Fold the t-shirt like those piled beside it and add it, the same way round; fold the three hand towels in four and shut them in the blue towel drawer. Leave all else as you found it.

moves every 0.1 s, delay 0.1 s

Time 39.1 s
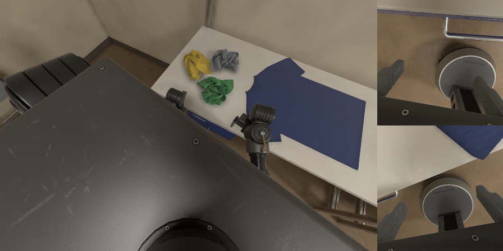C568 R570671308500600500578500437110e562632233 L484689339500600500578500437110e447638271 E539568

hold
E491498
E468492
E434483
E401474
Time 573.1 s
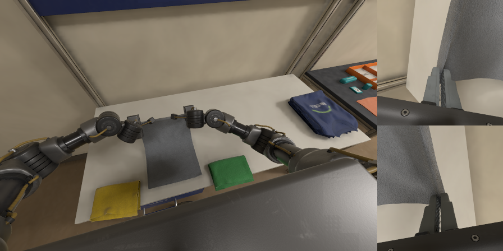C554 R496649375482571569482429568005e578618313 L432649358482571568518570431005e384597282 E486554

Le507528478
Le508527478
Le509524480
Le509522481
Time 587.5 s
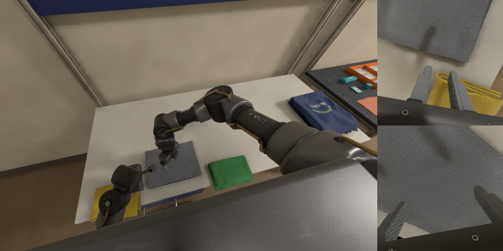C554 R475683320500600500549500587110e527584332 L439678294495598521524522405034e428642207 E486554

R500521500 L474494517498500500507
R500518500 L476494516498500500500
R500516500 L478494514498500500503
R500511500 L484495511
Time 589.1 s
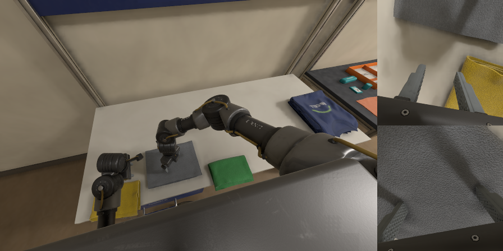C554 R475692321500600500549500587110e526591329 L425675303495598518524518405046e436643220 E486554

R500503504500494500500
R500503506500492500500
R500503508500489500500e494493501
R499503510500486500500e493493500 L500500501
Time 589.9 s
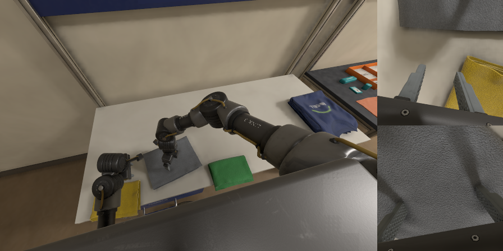C554 R474693325500600500525500597110e524588329 L425675303495598518524518405046e436643220 E486554

R500503507500484500500
R500503506500484499500
R500503505500483499500
R500503504500483500500e499502499
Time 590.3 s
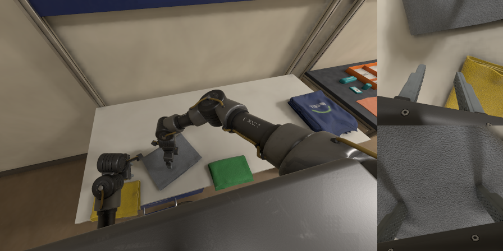C554 R474693327500600500504500600110e522586330 L425675303495598518524518405046e435643220 E486554

R500503503500483500500e501503499
R501503502500483500500
R501503501500483500500
R501503500500483500500
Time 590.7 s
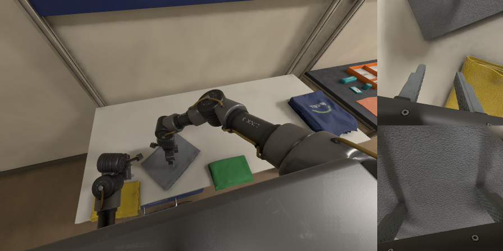C554 R474693328500600500482500598110e522585329 L425675303495598518524518405046e436643220 E486554

R501503498500483500500e501503499
R502503496500483500500
R503503493500483500500
R503503490500483500500
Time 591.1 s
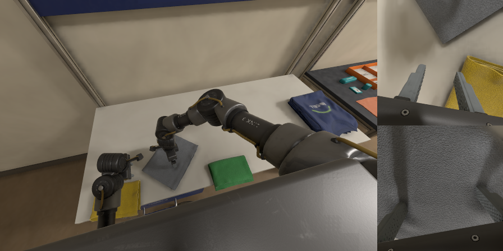C554 R474693328500600500462500592110e522585330 L426675303496598518524518405046e436643220 E486554

R504503488500483500500e502503500
R504503487500483499500e504507499
R504503487500484499500
R504503487500484500500
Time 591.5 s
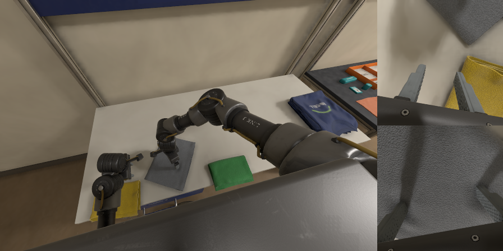C554 R475693324500600500442500582110e523585330 L425675303495598518524518405046e436643219 E486554

R505503487500485500500
R505503486499486500500
R505503485499486500500
R505503484500486500500
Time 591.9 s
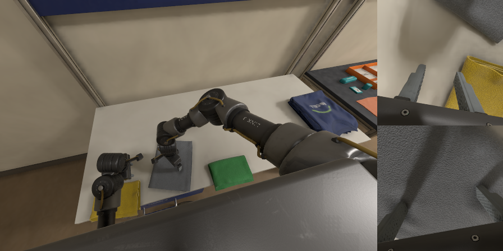C554 R476693319500600500428500569110e523585330 L425675303495598518524518405046e436643219 E486554

R505503483500486500500
R505503483500487500500
R505503485500489500500e503507498
R505503486499490500500e504509498
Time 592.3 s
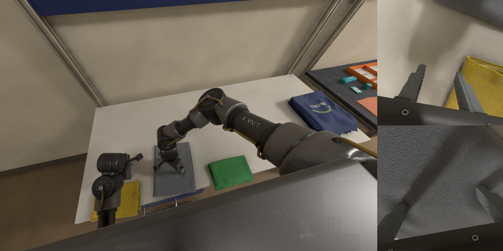C554 R477693314500600500417499555110e523585330 L425675303495598518524518405046e436643219 E486554

R504503490499493500500e503508498
R503503493500495500500e501505498
R502503496500498500500
hold
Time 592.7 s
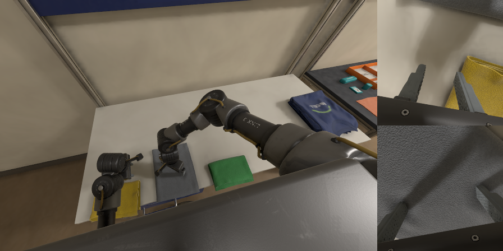C554 R478693310500600500412500547110e524586330 L425675303495598518524518405046e436643219 E486554

hold
R501502499 L500500501499500500500
R501501499
R501498499 L500500503
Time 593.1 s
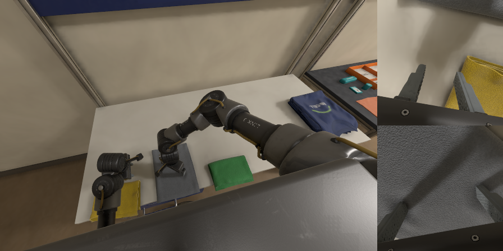C554 R478693310500600500411500546110e524587330 L425675303495598517524518405046e436643220 E486554

R501495499 L501500504499500500500
R501491499500501500500 L502500507
R501489500 L503500508498500499500
R501488502500501500500 L504501510498500499500
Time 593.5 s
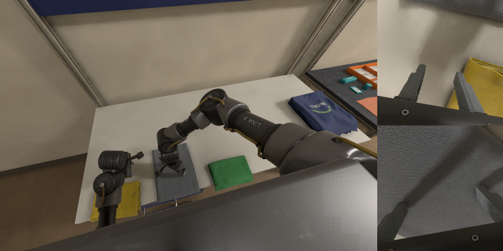C554 R479690309500600500412500547110e524586330 L426675305495599516524517404046e435643222 E486554

R502489503500502500490 L506501511498500499500
R503489507500509500500 L507502512498500500500
R505490512500515500479 L508502513498500500500
R509490520500519500500 L508502514497500500500
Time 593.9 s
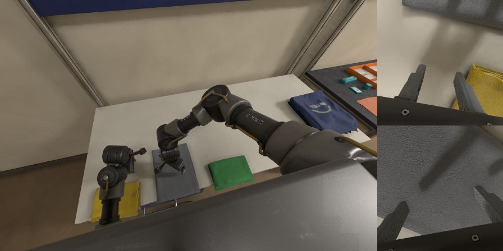C554 R480686311500600500415499553098e526583332 L428676310496599513525513404046e435643227 E486554

R511491526499520500489 L510502515497500499500
R513492531499520500500 L511503516497500499500
R512494532500520500491 L513504517498500499500
R512496530500519500500 L516505518497500499500
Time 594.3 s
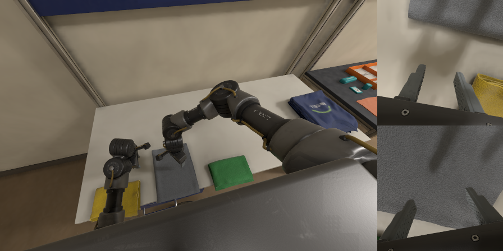C554 R484683321500600500432500573073e533581335 L432677315497600509525509404046e435642234 E486554

R510499527500518500491e511496505 L518505520497501499500
R509501526500517500500e509497504 L520506522497501499500
R508502527500517500492 L522508523497501499500
R507503526500516500500 L524509524
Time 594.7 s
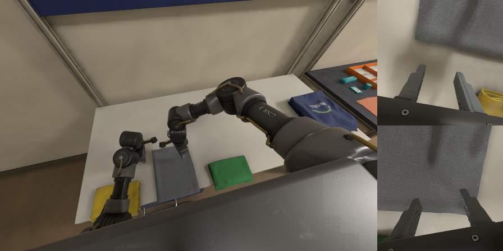C554 R488682332500600500452500588055e538579338 L439679323499600505524505403046e437640243 E486554

R507503525500516500495 L526509524498500499500
R506504522500514500500 L523508521498500499500
R505504518500511500500 L519506518498500499500
R503504512500507500500 L513504513
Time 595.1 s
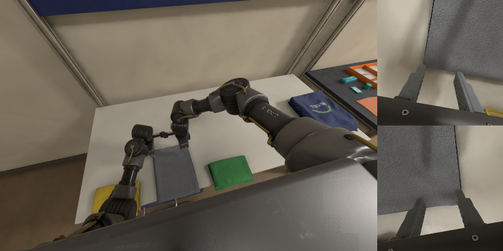C554 R490683342500600499471500596048e541580338 L448683332500600501524501403046e439637253 E486554

R501502507501505500500 L509503508
R500501503 L504501504500500500500
R500500501501501500497
R500500500500500500500
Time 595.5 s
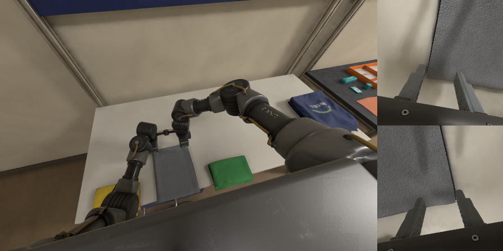C554 R491684344500600500477500597048e541581338 L451684335500600500524501403046e441635258 E486554

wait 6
L500500499
hold
hold
hold
R500502500 L501502499
R501504499 L502504498
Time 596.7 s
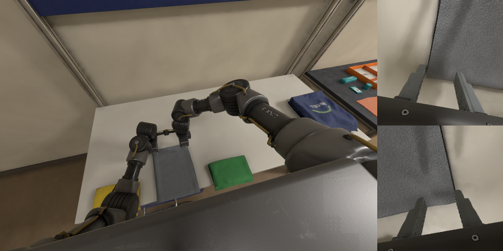C554 R491684344500600500477500597045e541581338 L451684335500600501524501403046e441635258 E486554

R501508498500499500500 L502508497
R501510498 L502510497500499500500
R501512499500499500500 L502512497
R501512499500499500500 L501512498500499500500
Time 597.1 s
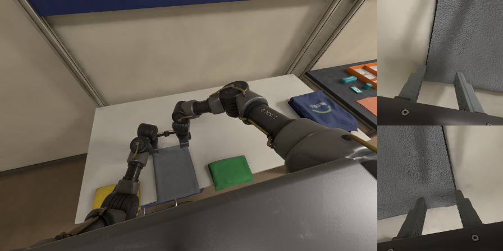C554 R491687344500600500476500597045e541583337 L452687334500600501524501403046e441635257 E486554

R500513499 L501513499
R500512500 L500512500
R500510500 L500510500
R500507500 L500506500
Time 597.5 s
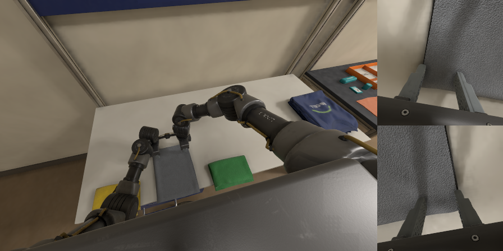C554 R491692344500600500475500597045e540586336 L452692334500600500525500403046e441635257 E486554

hold
L500503500
hold
hold
hold
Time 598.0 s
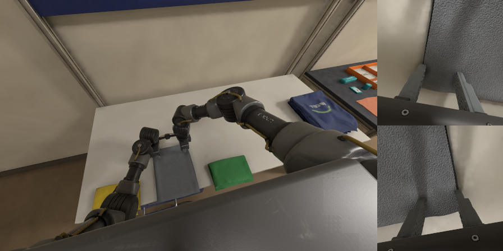C554 R491693344500600500475500597045e539587336 L452693334500600501525501403046e440635257 E486554

R501503499500500500496 L500503500500500500496
L500503499
R501504498500500500496
R501504498500500500496 L501503498
L501503498500500500496
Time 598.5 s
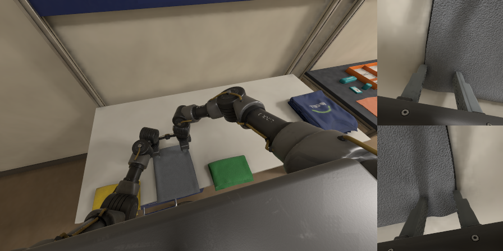C554 R491693344500600500475500597038e540587336 L452693334500600501525501403042e440635257 E486554

R501503498500500500496 L500503497
L500503498500500500496
R501504498500500500496 L500503497
R501504497 L501503498499500500496
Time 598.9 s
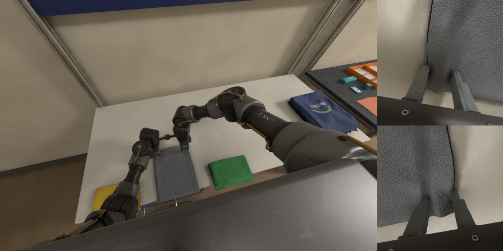C554 R491693343500600500475499597031e540587336 L452693333500600501525501403035e440636256 E486554

R501504497499500500496 L501503497
R501504497 L500503498499500500496
R501504498499500500496 L500503497
R501504497 L500503497500500500496
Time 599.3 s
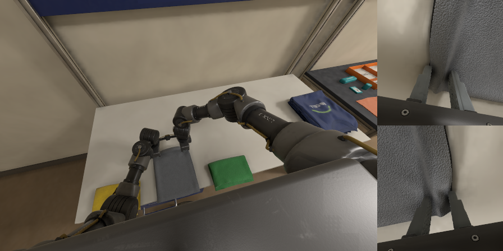C554 R491693342500600500475500597025e540587336 L452692332500600500525501403028e440636256 E486554

R502504498500500499496
R502504497 L500503498500500500496
R502504497500500500496 L501503497
L501503497499500500496
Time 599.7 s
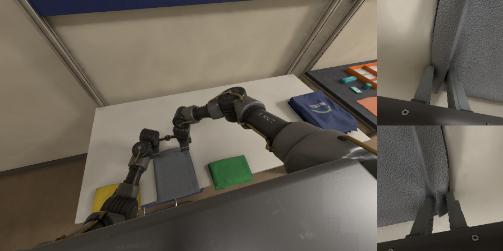C554 R491693342500600500475500597018e540587336 L453692332500600501525501403021e441636255 E486554

R502504497499500500496 L501503497
L500503497499500500496
R501504497500500499496 L500503497
L500503497500500500496
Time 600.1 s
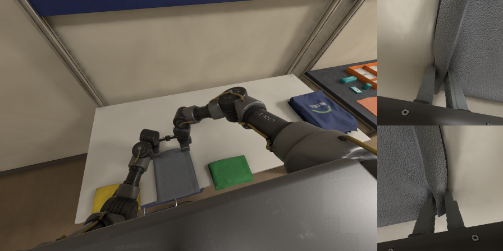C554 R491693341500600500475500597015e541587336 L453692331500600501525501403017e441636254 E486554

L500503498
R501503498499500500496
L500503499499500500496
L500502499
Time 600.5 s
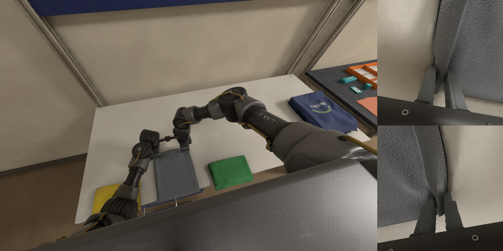C554 R492692341500600501475499597014e541587336 L453692331500600501525501403014e440637254 E486554

L500502499499500500506
R501503499499500500496
L500503499500500500506
R501503499500500500506
hold
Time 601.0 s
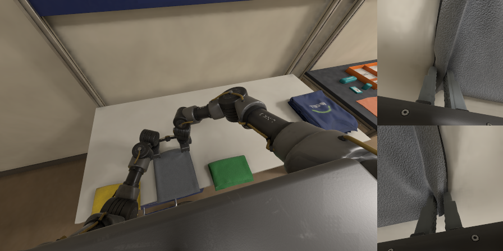C554 R491692341499600500475500597012e541587336 L453692331500600501525501403013e441637254 E486554

hold
R501503499499500499506 L500503499499500500506
hold
hold
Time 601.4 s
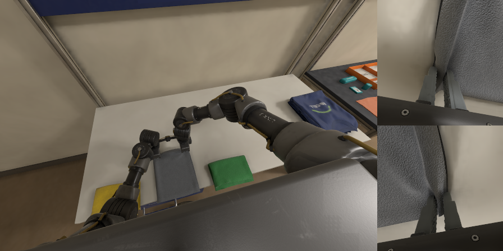C554 R491692341500600500475500597012e541587336 L453692331500600501525501403013e440637253 E486554

hold
hold
Re507513495
Re511522491
Re513527488
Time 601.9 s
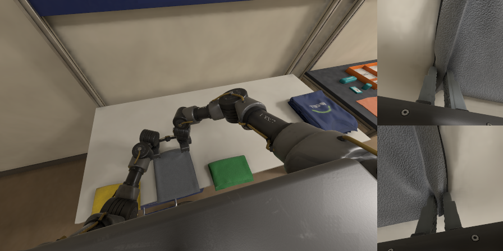C554 R492692341500600500475500597012e542588335 L453692331500600501525501403013e441637254 E486554

Re511525488
Re509525487
Re507525486
Re506524484
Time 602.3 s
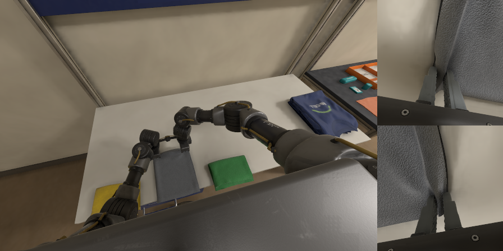C554 R491692341500600500475500597012e546598331 L453692331500600501525501403013e441637254 E486554

Re505524483
Re503523483
Re502522483
Re501519484
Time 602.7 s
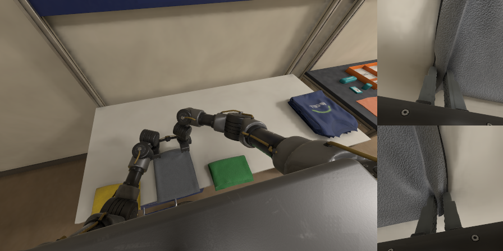C554 R491692341500600500475500597012e548606325 L453692331500600501525501403013e440637254 E486554

R501503500501500500500 L500502500500500500500
R501503500502500500500 L500502500501500500500
R501502500503500501500 L500501500503500501500
R502500500505500501500 L499500500505500501500
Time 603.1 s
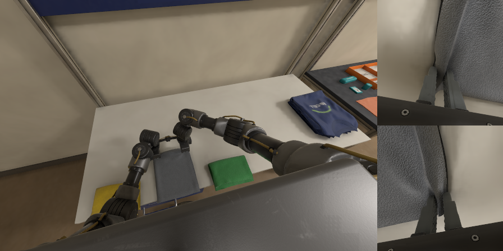C554 R492692341499600502475498597012e548611321 L453692331499600502525502403012e440637253 E486554

R502499501507500501500 L499499500507500502500
R502498501508500502500 L500497500508501502500
R502496500509500502500 L501495499509501503500
R502495498510500502500 L500495498509500502500
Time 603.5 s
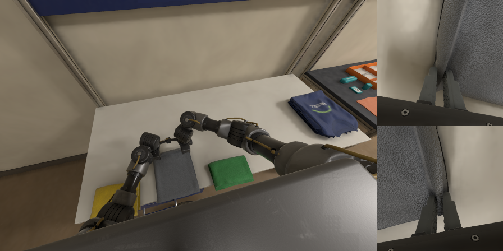C554 R492691340497599510475489596011e552613320 L453691330497599511525512404012e438638249 E486554

R501494497510500502500 L501494497509500502500
R501493496509501502500e513503498 L501494496509500502500
R502493495509501502500 L501493496509500502507
R502492495509500503500 L501492495509500502500
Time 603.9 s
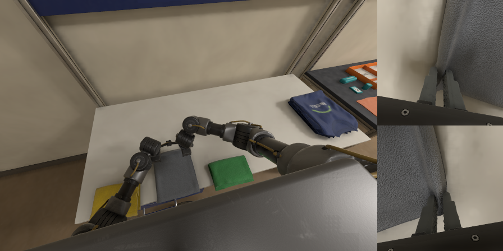C554 R493689339494597523476476594011e557615319 L453689329494597524524524406011e431640244 E486554

R502492494509500502500 L501491495510500502500
R502491494509500502500 L502491494510501503500
R501492493509500502500 L502491494509501502500
R502492492510500502500e512509490 L502491494509501502500
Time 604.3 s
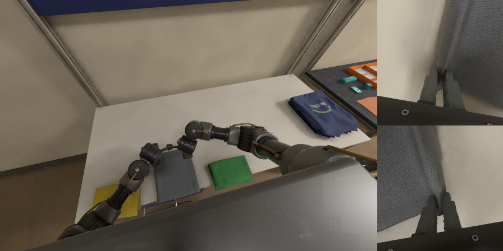C554 R493686337491593535477464590011e562617317 L454685327490593536523537410011e421639241 E486554

R502491493510500502500 L503491493509500502500
R503489491509500503500 L503490491509500502500
R503488489509500503500 L503488489509500502507
R503487486509500503500e510513484 L504487486509500502500
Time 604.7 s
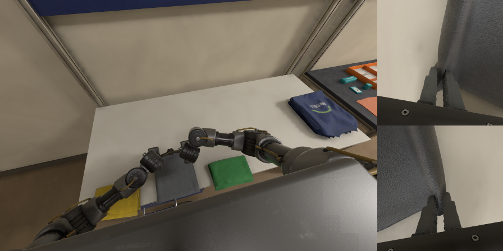C554 R494682334488588546478452585011e566620314 L455682324488587547521549415010e407635245 E486554

R504485482510500502500e511518476 L506485483509501502500
R505483480510501502500e512518475 L507484479508501502500
R506483477510501502500e512511481 L507484476508500502500
R506484476510500502500e509507488 L507486474508500502500
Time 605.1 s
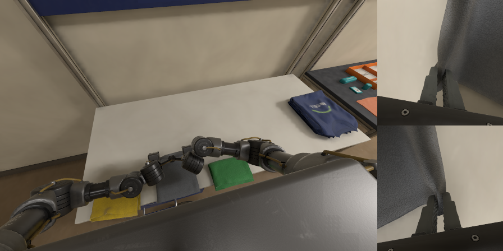C554 R496676327486581557481442579011e571625306 L457676317486580558519559422010e393621263 E486554

R507488475509500502500e504504494 L505488475508500503500
R506491476509500502500e501503495 L505491475508500503500e530467547
R506496476507500502500e499505493 L506495475506499502500e529485527
R506500475505500501500e499507491 L507500474505499502500e524500512
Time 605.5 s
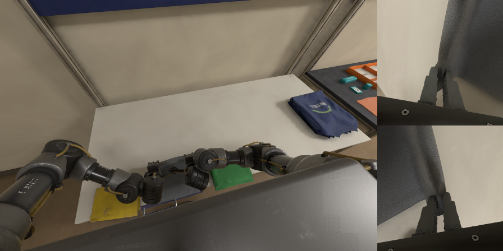C554 R498672317483573566482432571011e573627302 L459672307484573567517569429010e398601288 E486554

R506504474503500501500e499507489 L507503474503500501500e520508503
R506506474503500500500e497506489 L507506475503500501500e518512498
R506509474503500500500 L507508475502500501500e516515494
R506510475 L507510475502500501500e515518491
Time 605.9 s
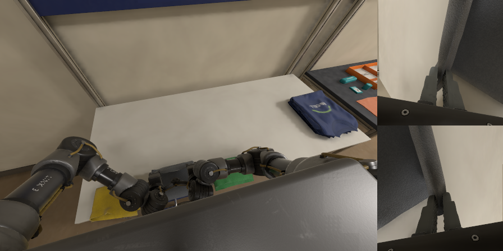C554 R501673307482570569483428568011e572630299 L461673298483569570517572433010e407602292 E486554

R506512476 L506511475e512519489
R506512477e495503496 L506512477e509520487
R505515478e494500501 L506515479499500500500e506520484
R505516481499500500500e493500501 L505517480498500500500e503519483
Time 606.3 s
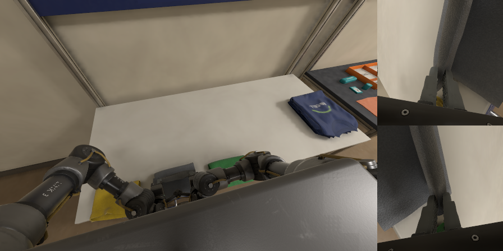C554 R503678298482569570483428567011e571632295 L464678289482568571516573434010e412609288 E486554

R504516485498500500500 L504516484498500499500e501516485
R503513488 L503513487e500513487
R502509492 L502509492499500500500e499510490
R501506495499500499500 L501505495e499507493
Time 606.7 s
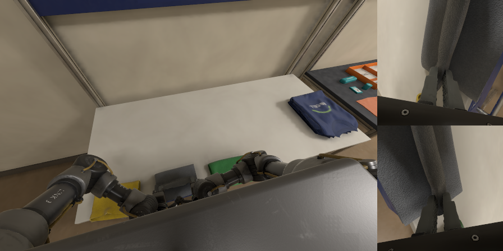C554 R504683292482570569483429568011e568632295 L465683282483570569517571432010e413616282 E486554

R501503497 L501502498e499503496
hold
hold
L500500500
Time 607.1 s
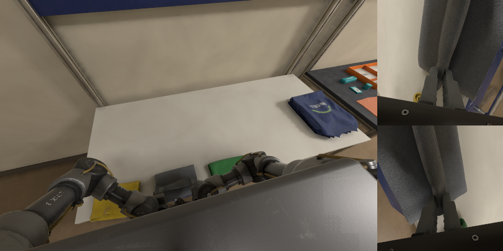C554 R505684291483571568482429569011e568633294 L465684282483570569517571432010e413617280 E486554

hold
R500501499 L500501498
R501502496 L501502495
R502504493 L502504493e502507493
R502504492 L502505492e502508491
R502504492501500500500 L501505493501500500500e502508492
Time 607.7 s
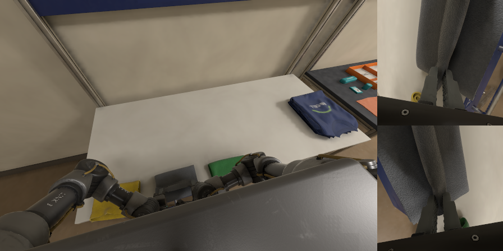C554 R505685290483571569482429568011e568633294 L466685280483570569517571432010e413618279 E486554

R501504494 L501504494e503506494
R501503496
L501501498
hold
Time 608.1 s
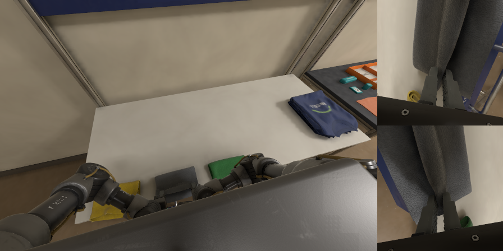C554 R506687288483570569482429568011e567634293 L466687278483570570517572432010e414621276 E486554

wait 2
R500499499501500501533 L500499499500500500534
R500498499 L500498499
R500497499e500499503 L500497499
R500496500e502498503 L500496500
